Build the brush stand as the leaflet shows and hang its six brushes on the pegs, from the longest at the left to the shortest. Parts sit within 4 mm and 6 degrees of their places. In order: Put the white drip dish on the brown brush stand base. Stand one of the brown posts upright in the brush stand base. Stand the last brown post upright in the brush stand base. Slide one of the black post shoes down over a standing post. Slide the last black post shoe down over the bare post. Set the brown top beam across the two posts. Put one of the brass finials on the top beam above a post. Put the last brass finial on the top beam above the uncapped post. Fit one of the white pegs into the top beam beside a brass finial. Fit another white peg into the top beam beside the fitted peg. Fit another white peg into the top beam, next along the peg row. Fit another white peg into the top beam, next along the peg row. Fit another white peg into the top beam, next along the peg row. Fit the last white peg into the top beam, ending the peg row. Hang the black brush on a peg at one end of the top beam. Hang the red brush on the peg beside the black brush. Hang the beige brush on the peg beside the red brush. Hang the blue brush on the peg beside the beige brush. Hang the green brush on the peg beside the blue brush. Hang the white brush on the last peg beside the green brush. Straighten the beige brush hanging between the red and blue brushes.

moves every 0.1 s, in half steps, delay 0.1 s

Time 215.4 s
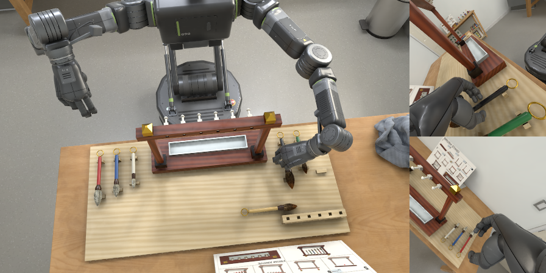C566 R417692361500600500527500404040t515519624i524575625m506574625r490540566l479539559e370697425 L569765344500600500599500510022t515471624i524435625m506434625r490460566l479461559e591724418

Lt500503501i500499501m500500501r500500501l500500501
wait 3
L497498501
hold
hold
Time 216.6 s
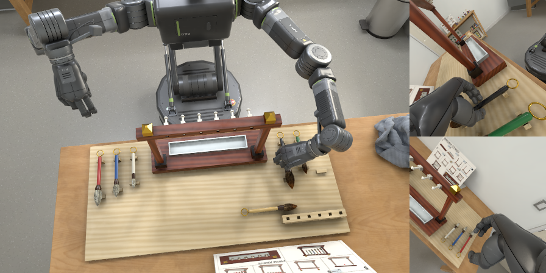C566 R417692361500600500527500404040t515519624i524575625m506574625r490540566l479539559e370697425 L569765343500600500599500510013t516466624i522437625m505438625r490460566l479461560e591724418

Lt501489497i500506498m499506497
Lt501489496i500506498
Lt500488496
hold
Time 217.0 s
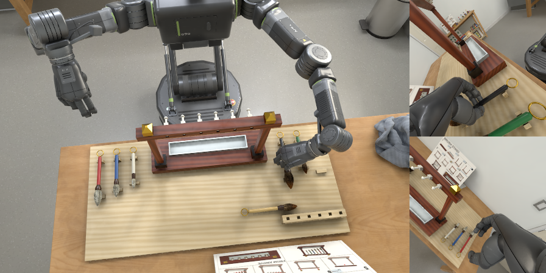C566 R417692361500600500527500404040t515519624i524575625m506574625r490540566l479539559e370697425 L569765343500600500599500510007t516462623i522440624m504440623r490460566l479461560e591724418

hold
L501490504
L501480504
L503466505497494503500
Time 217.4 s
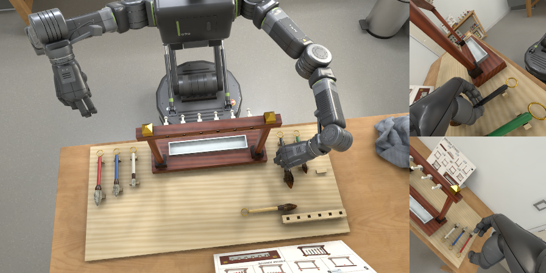C566 R417692361500600500527500404040t515519624i524575625m506574625r490540566l479539559e370697425 L569764344500600500599500510007t516462623i522440624m504440623r490460566l479461560e591724418

L509460505494486506500
L516454509487472515500
L518454515482460522500
L519454519476452528500
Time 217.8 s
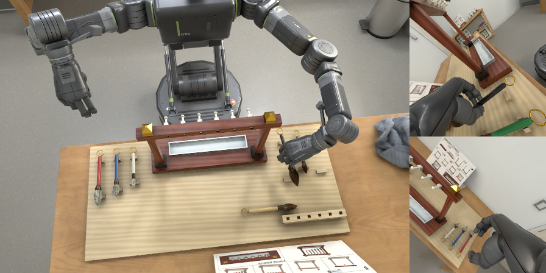C566 R416693361500600500527500404040t515519624i524575625m506574625r490540566l479539559e370697425 L570757344494600494597507522007t516462623i522440624m504440623r490460566l479461560e596723422

L516454522472450533500e584524604
L510456527470450539500t500493497
L505460529472450541500
L499464529472454541500
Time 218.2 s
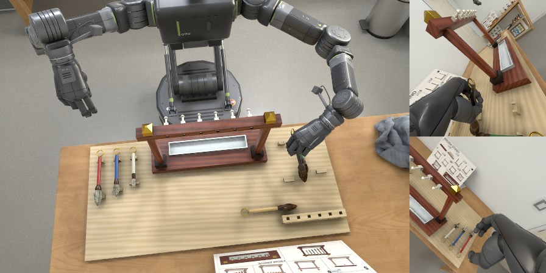C566 R417692361500600500527500404040t515519624i524575625m506574625r490540566l479539559e370698425 L573748347478594472581533549000t516454620i522443623m504444621r490460566l479461560e612727441

L497474520480470527500
Lt500497499
hold
hold
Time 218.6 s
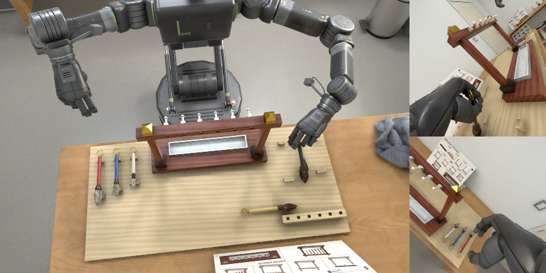C566 R417692361500600500527500404040t515519624i524575625m506574625r490540566l479539559e370697425 L572744350471586458565550557000t516453620i522443623m504444621r490460566l479461560e619730456

hold
hold
L497496495513502506500
R499498502 L496496486526504511500
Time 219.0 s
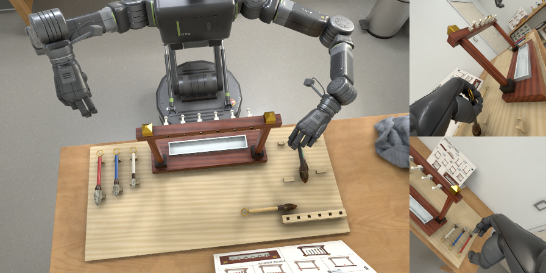C566 R417692361500600500527500404040t515519624i524575625m506574625r490540566l479539559e370698425 L572744350470586458565550557000t516453620i522443623m504444621r490460566l479461560e619730456

L495496477534506513500
L496500475535506514500
L497500476535508514500
L499502477535508514500
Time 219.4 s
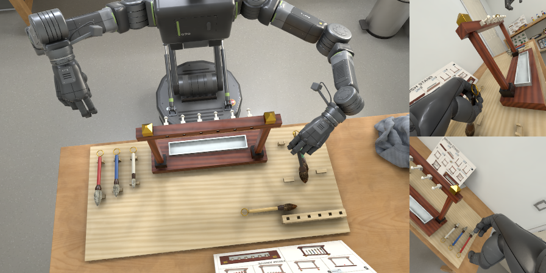C566 R417693361500600500527500404040t515519624i524575625m506574625r490540566l479539559e370698425 L571744346461590479563543565000t516453620i522443623m504444621r490460566l479461560e615729446

L499504477534510513500
L501506477532508513500
L503508480522506509500
L505512485511504504500
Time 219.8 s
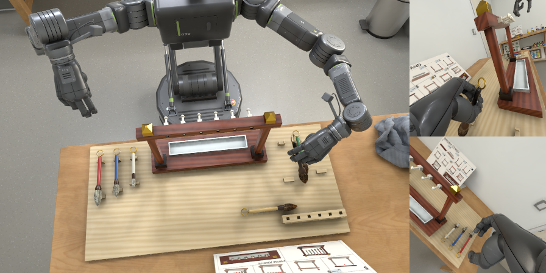C566 R417692361500600500527500404040t515519624i524575625m506574625r490540566l479539559e370698425 L571746342452588502563533570000t516453620i522443623m504444621r490460566l479461560e606728432

L508514490504502501500
L509514492
hold
hold
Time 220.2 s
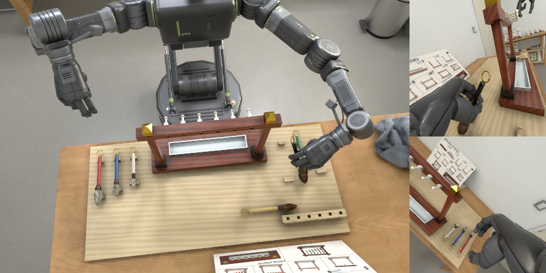C566 R417692361500600500527500404040t515519624i524575625m506574625r490540566l479539559e370698425 L572749340451587505564532570000t516453620i522443623m504444621r490460566l479461560e601727427

L499498502
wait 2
L496506507498502493500
L491512514498504487500
L487520519497506482500
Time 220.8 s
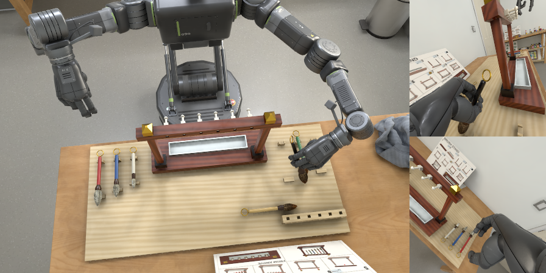C566 R417692361500600500527500404040t515519624i524575625m506574625r490540566l479539559e370698425 L572750340453588505565531569000t516453620i522443623m504444621r490460566l479461560e601727427

L487524521496508480500e514496515
L487528521495508477500
L489528520496508475500
L490530518497506476500
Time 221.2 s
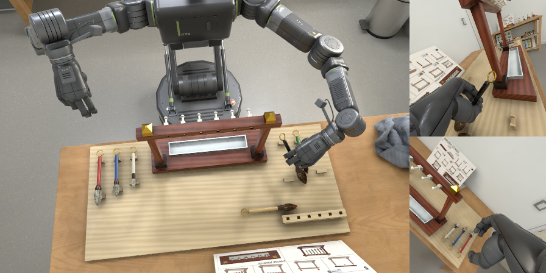C566 R417692361500600500527500404040t515519624i524575625m506574625r490540566l479539559e370697425 L570755344466594505572523565000t515453620i522443623m504444621r490460566l479461560e604727430

L490532518497506476500
L491530514497506478500
L492528512496506480500
L495524509496504482500
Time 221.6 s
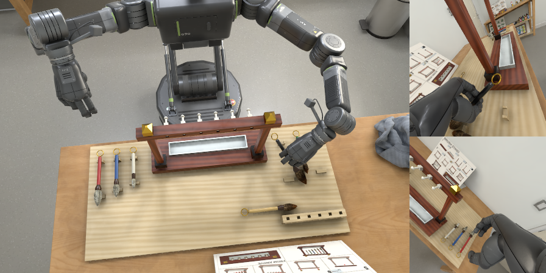C566 R417692361500600500527500404040t515519624i524575625m506574625r490540566l479539559e370697425 L569762346482598504578512562000t515453620i522443623m504444621r490460566l479461560e606727433

L497522508497504484500
L498520506498502487500
L498516506497502489500
L499508504
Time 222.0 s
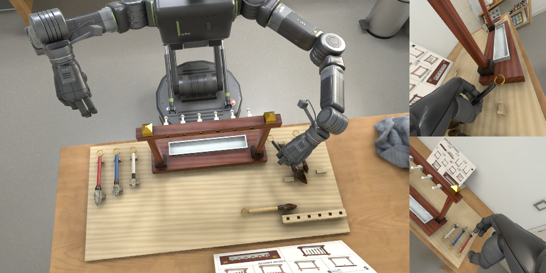C566 R417692361500600500527500404040t515519624i524575625m506574625r490540566l479539559e370697425 L568767347492600503580505560000t515453620i522443623m504444621r490460566l479461560e607728433

hold
hold
hold
L501496503t500519504i502491502m502490504
L503494503t500523504i502487502m502486504
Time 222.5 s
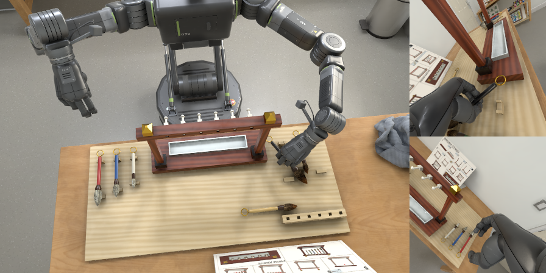C566 R417692361500600500527500404040t515519624i524575625m506574625r490540566l479539559e370697425 L568767347494600502580504559000t515454621i522443623m504444621r490460566l479461560e607728434

L503496503
hold
hold
hold
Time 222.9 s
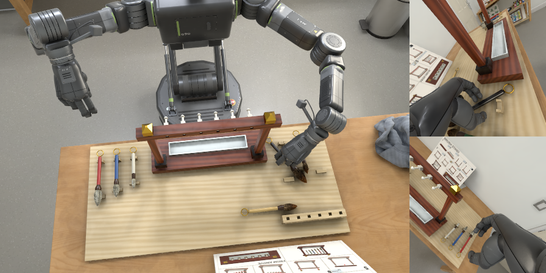C566 R417692361500600500527500404040t515519624i524575625m506574625r490540566l479539559e370697425 L569767348494600502580504559030t515476624i524431625m506431625r490460566l479461560e607728434

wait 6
L499492502
L499486502
L499476502
L499470502
